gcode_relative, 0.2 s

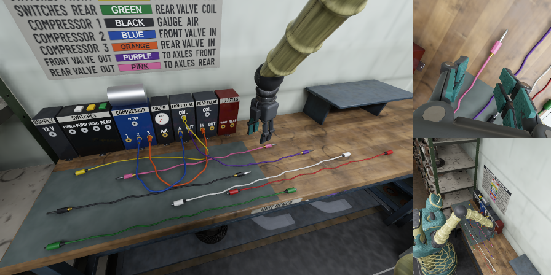R 666 -249 85, 4 -7 -100, -88 -47 0, 56. Head -4 39. Camera 136 -6 500, 78 -5 -62, -7 -100 0

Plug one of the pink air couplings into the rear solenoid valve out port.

G91 G1 X-1.0 Y-17.6 Z-16.5 A-0.1 B0.0 C-6.8 S56.0
